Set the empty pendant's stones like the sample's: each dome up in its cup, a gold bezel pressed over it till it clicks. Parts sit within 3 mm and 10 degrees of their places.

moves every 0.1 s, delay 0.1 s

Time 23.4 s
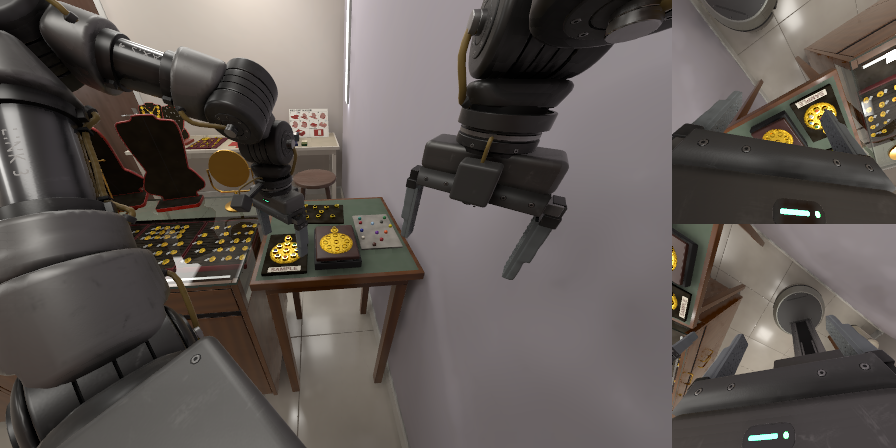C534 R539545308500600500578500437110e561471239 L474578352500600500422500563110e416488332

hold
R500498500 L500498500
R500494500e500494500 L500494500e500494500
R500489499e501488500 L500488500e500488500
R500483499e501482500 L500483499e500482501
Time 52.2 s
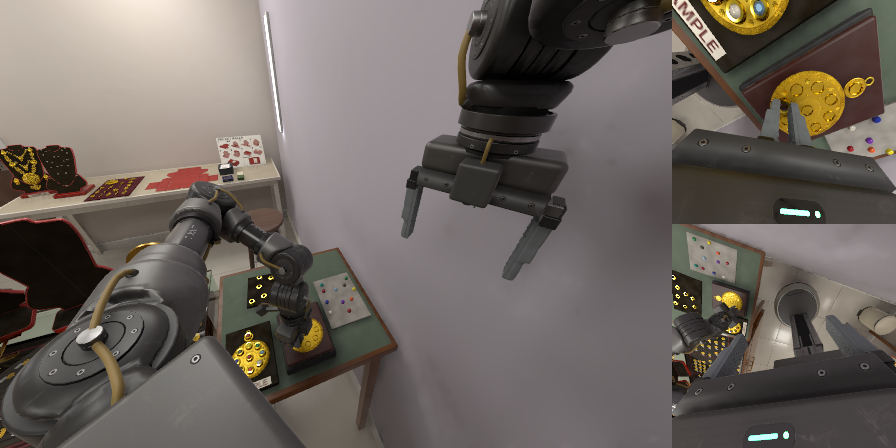C534 R539545308500600500578500437110e561472240 L475663342500600501536499593013e429564369

L500506500
L500497500
L500490500
L500483501500500500509e498486501
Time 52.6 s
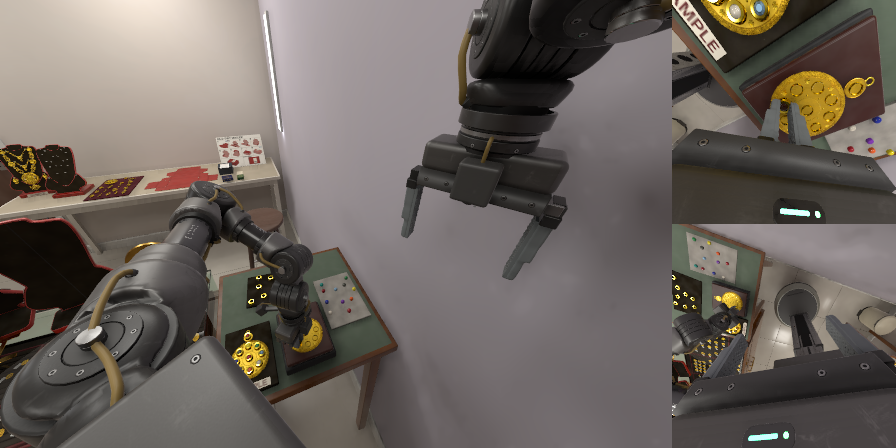C534 R539545308500600500578500437110e561471239 L475662341500600500536500593013e429564368

L504477508500501500500e498481501
L509473518500502500500e499478500
L515471532500503500500
L519473542500503500500
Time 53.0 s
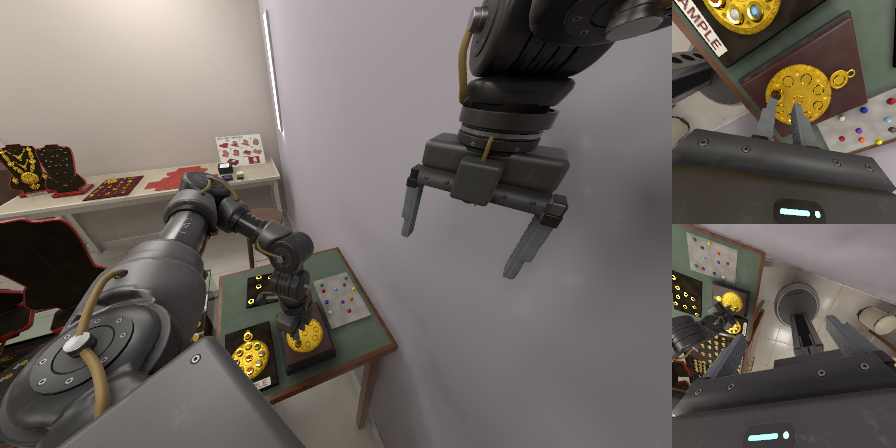C534 R539545308500600500578500437110e561471239 L477653345500600500537500593022e428557368

L522478549500503500500
L523485550500503500500
L523496550501503500500
L522509548501504500500e526500506
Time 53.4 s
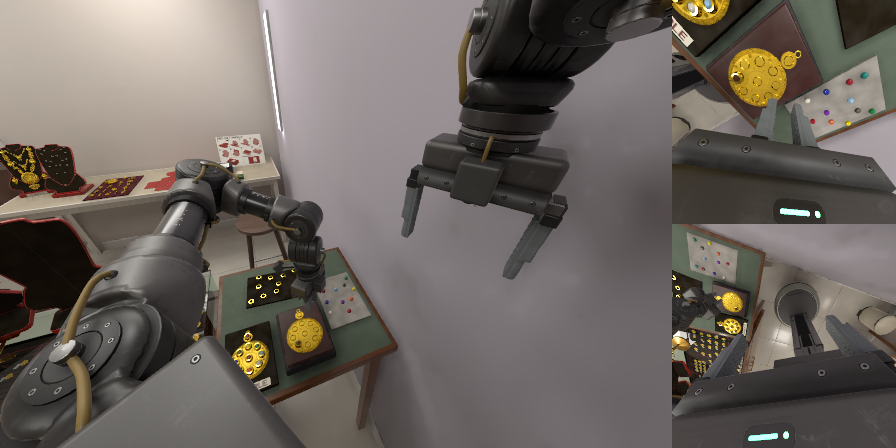C534 R539545308500600500578500437110e561471238 L485644364500600499541500591022e430550368

L519526542500504500500
L515540533500503500500
L509548521501503500500
L504548512
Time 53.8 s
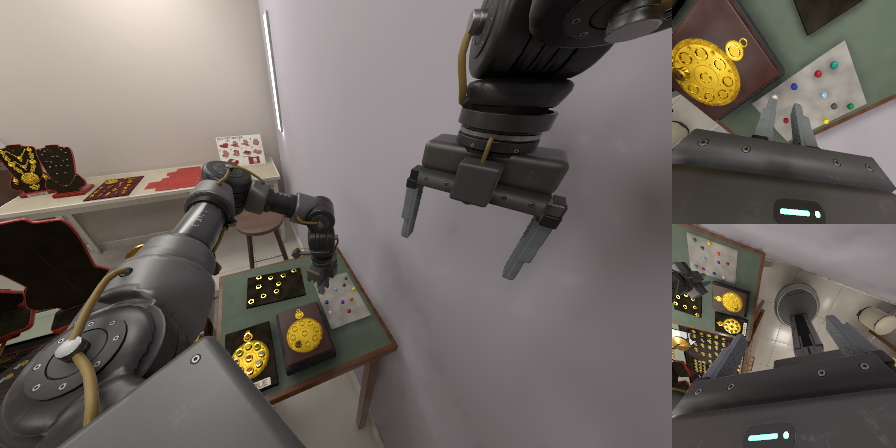C534 R539545308500600500578500437110e561471239 L493653381500600499546501589022e441554371

L501538504501502500500
L500525500
L500512499
hold
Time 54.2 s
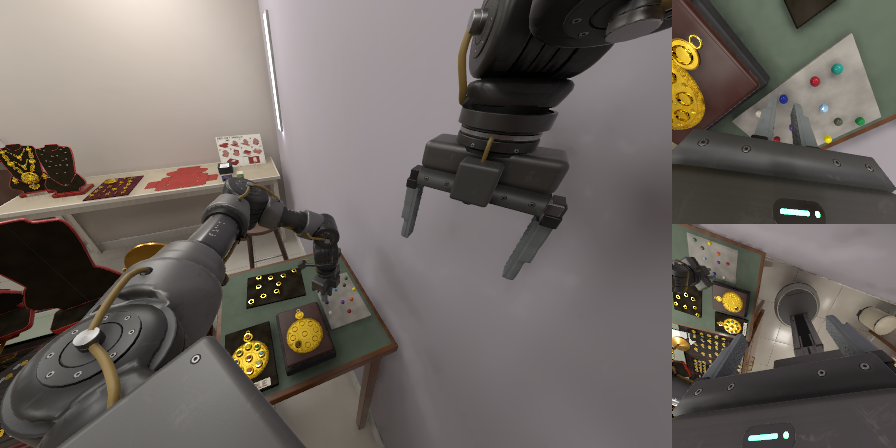C534 R539545308500600500578500437110e561471239 L495669384500600499548501587022e447564371

hold
hold
L500507499
L500512499
